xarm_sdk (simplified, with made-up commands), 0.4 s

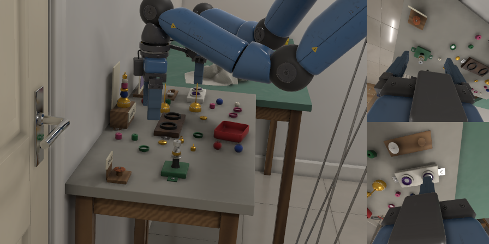R 318 -682 55, 0 0 -100, -26 -97 0, 0. L 547 -54 155, 0 0 -100, 0 -100 0, 94. Base. Camera 708 1283 581, -17 -93 -32, -99 15 7
right.set_servo_cartesian([318.1, -681.6, 55.0, -179.8, -0.1, -14.9])
right.set_gripper_position(0)
left.set_servo_cartesian([547.4, -54.0, 154.9, -180.0, 0.0, 0.0])
left.set_gripper_position(850)
base.move(0.0, 0.0, 0.0)

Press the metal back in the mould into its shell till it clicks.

right.set_servo_cartesian([318.2, -682.0, 47.0, -179.9, -0.2, -14.9])
right.set_gripper_position(2)
base.move(0.0, -0.1, 0.0)
